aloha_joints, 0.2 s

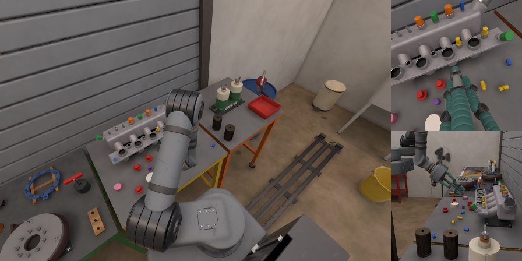R joints -58 111 54 138 -25 -72 -15, 527 -71 992, 80 -4 -59, 20 -92 33, 22. Torso joints 885. Base. Camera 2 120 1716, 52 -40 -76, -61 -79 0
[-1.009, 1.931, 0.942, 2.400, -0.431, -1.261, -0.254, 0.17, 0.885, 0.000, 0.000, 0.000]

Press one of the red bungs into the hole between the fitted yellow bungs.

[-1.092, 1.926, 0.808, 2.419, -0.463, -0.880, -0.274, 0.17, 0.888, 0.000, 0.000, 0.000]
